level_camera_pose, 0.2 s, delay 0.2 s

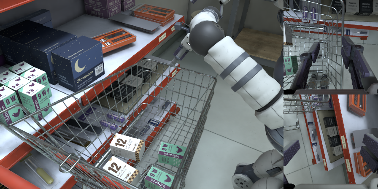R 260 452 1149, -69 73 -4, -59 -52 62, 120. L 142 563 949, -40 88 28, 46 -7 89, 47. Camera 939, 0 62 78, 100 0 0
R565613537431573496441448562120 L535641487460588528546493589047

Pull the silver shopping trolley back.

L543653494466590526545491589043
